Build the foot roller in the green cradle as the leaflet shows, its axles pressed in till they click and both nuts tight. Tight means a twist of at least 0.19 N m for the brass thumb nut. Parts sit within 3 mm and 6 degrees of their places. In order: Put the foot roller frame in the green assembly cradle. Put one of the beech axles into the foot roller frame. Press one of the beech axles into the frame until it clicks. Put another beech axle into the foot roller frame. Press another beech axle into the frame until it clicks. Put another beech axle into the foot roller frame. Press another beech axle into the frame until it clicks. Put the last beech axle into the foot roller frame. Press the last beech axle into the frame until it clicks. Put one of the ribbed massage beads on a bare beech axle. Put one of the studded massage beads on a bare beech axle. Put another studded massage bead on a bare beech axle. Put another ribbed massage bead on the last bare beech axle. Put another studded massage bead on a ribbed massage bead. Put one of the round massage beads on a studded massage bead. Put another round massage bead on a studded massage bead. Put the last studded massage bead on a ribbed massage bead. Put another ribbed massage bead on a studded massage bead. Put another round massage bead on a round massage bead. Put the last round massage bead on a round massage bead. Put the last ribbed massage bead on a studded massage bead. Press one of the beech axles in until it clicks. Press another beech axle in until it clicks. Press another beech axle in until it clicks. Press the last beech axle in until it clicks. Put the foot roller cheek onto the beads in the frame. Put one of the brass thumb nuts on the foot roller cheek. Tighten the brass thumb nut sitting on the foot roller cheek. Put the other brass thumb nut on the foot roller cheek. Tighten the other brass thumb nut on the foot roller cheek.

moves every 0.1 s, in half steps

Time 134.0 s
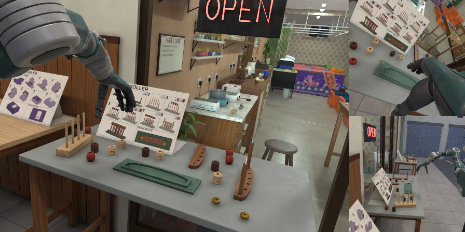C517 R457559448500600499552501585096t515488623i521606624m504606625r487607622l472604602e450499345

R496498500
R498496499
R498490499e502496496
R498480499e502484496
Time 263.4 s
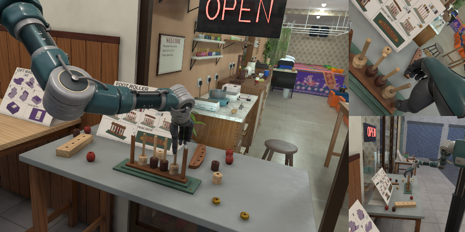C517 R510590464503600500515500599063t515508625i521585626m504586625r488586622l473585610e443533392

R490390506500498500500l499502499e516474485
R460428528500486500500e502502505
R423472554500472500500e496518518
R397506572499462502500l500501500
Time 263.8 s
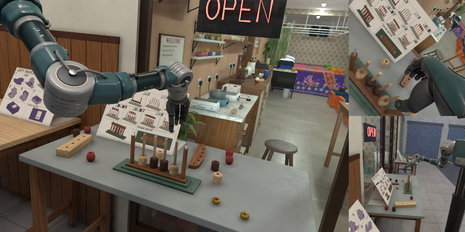C517 R503574470503600500506500600063t515508625i521585626m504586625r488586622l473584611e444531391

R390520576499460502500l500501500
R390524576499458502500
R389524575500458500500l500502499
R388526577500458500500
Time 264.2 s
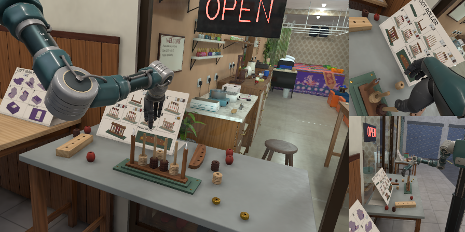C517 R481579486502600500476500597063t515508625i521585626m504586625r488586622l473584611e444535396

R388526577499460502500
R390524578499460502500l500501500
R390524576500460500500l499505498
R390524576500458500500
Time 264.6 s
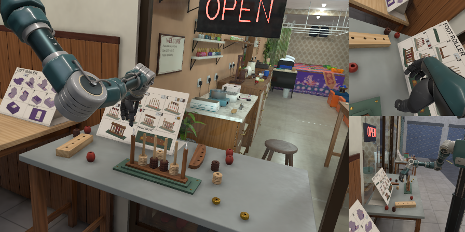C517 R461583500502600500453500588063t515508625i521585626m504586625r488586622l474583611e446538406

R390524576499458502500
R390524576499460502500l500501500e507520588
R390524576501460503500e500520593
R390522576502460501500e495518599
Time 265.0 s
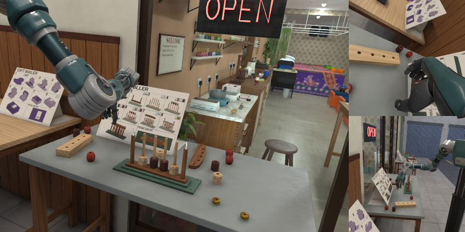C517 R439589516501600500429501570063t515508625i521585626m504586625r488586622l474584611e448542423

R393522575500460500500l499502499e489514606
R393522575500460500500l499502499
R393524575500460500500
R391524574499460502500l500501500
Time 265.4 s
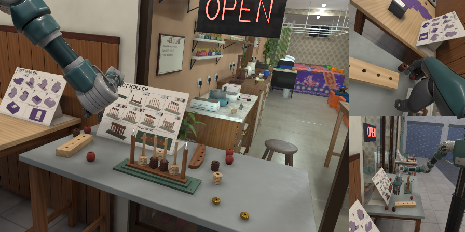C517 R414594534501600500410501543063t515508625i521585626m504586625r488586622l474584611e445544446

R394524573499460502500l500501500
R405534565502464501500
R421544553502472501500l499502499
R452552530502484501500
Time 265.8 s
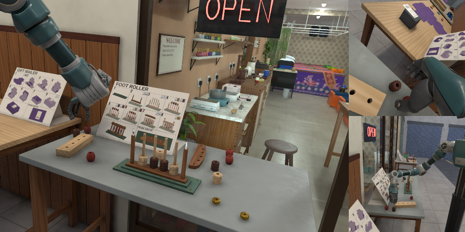C517 R394602548500600499402501518063t515508625i521585626m504586625r488586622l473584611e432545468

R482552509502494501500
R500536496l500501500
R502512496l499505498
hold
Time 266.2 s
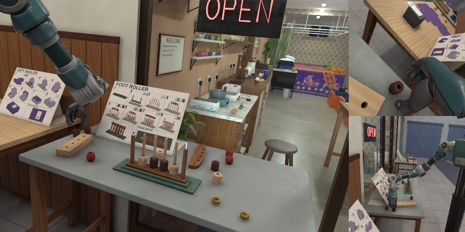C517 R392609550500600500401500515063t515508625i521585626m504586625r488586622l473584611e428546470

hold
Rl500501500
hold
R500498496
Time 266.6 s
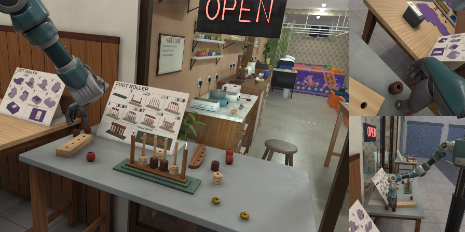C517 R392609550500600500401500516063t515508625i521585626m504586625r488586622l473585611e428546470

Rl500502499
R500498496
hold
Rl500501500
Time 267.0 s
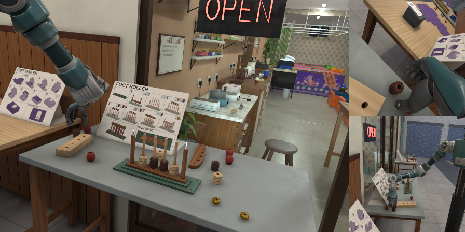C517 R392609550500600500401500516063t515508625i521585626m504586625r488586622l474583611e428546470

R499500497t500502500i500499500m500498500r500498500l498506498
R499520497t500507500i500493500m500492500r500492500l498500498
R497544496t500512500i500489500m500488500r500488500l499495499
R497554496t500511500i500489500m500488500r500488500l500493499
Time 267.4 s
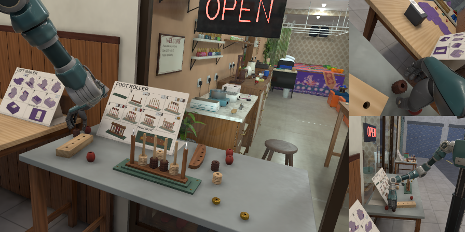C517 R392615549500600500401500516046t515516625i521577626m504577625r487577622l473581610e427547471

R499548497t500511500i500488500m500489500r500489500l500491499
R499528497t500508500i500494500m500495500r500495500l500490500
Rt500503500i500495500m500496500r500496500l500496500
R499498497r500497500l500495500
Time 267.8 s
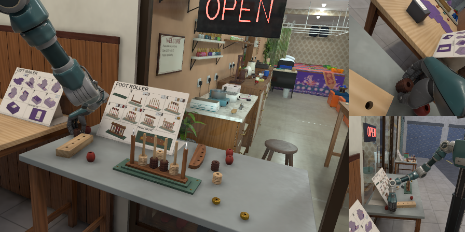C517 R392620550500600500401500515031t515523625i522570626m504569626r488569622l473572609e424548472

Rt500504499i499494499r500494500l500493500
Rt501510497i499493498m500498499
Rt501512497i499493498m500498499
Ri500492498m500496499r500498500
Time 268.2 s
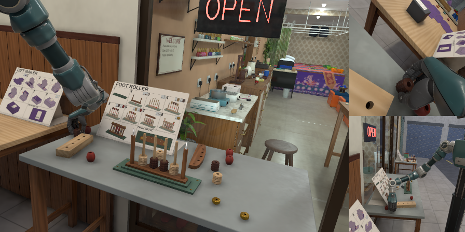C517 R392620550500600500401500515028t515525624i521569626m504567625r488563622l473565609e424548472

Rt501511498i500490498r500497500l500498500
Rt501512498r500498500
R499496497
R500474496t501510498i499492498m500498499
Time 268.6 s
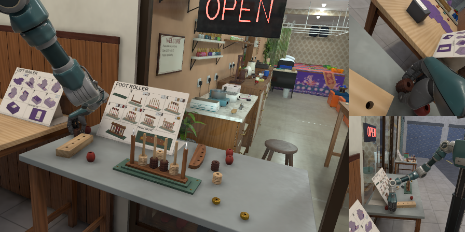C517 R392620550500600500401500516028t515524624i521568626m504567625r488561622l473563609e424548472

R503446493500502500500t501507499i499494499
R518418482500508500500t501505499m500499500
R537406464500516500500t501504499i500495499e559494446
R563414443500526500500t501503499e570492418
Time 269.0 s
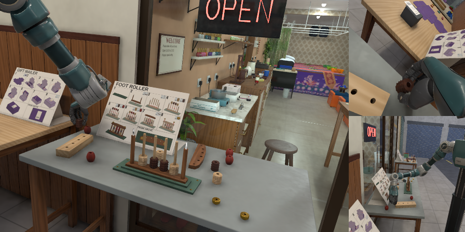C517 R398604545500600501403500523029t515523624i521568626m504567625r488561622l473563609e433547465

R581434428499536502500t501503500i500496499m500500499e571490399
R592450418499540502500t501503500i500497499e565486387
R596458415499542502500
R598460416500544500500t500505499m500499500
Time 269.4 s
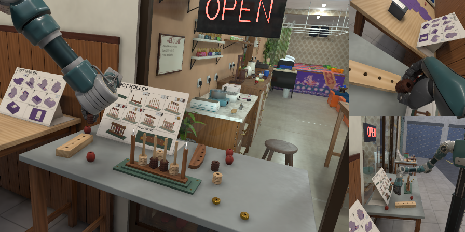C517 R417593529500600500414499550030t515523625i521568626m504567624r488561622l473563609e446544442

R600460417500544500500t500506498i500496499
R600460415500542500500t500507498
R600462415498542499500t501507499i500495499
R600462415498544499500t501510499i500493499m500498500
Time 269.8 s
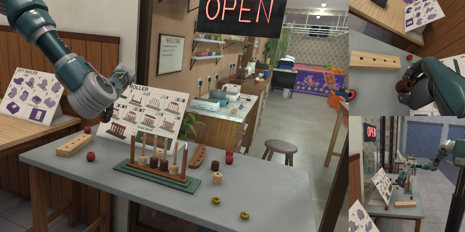C517 R435586514500600501430499571029t515524624i521568626m504567625r488561622l473563609e449540418

R600462417500544500500t502512498i499492498m500497499
R600462417500544500500t501511498
R601462418498542499500t501508498i499493498m500498499e477484427
R601462418498542499500t501506499i500495499e477482436
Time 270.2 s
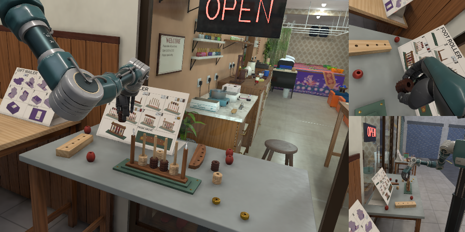C517 R456578496500600501456499590028t515524624i521568626m504566625r488561622l473563609e445536399

R599464419500542500500t501504499m500499500
R595476421500542500500i500496499
R588492427498540499500t500504499
R559520451498526499500
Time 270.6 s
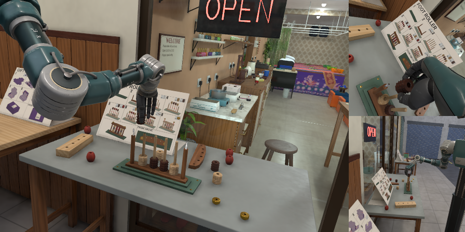C517 R476573480500600501484499599029t515523624i521568626m504566625r488561622l473563609e440532388

R527542480498512499500t500506499
R505536498t501508499i500495499
Rt501509498
hold
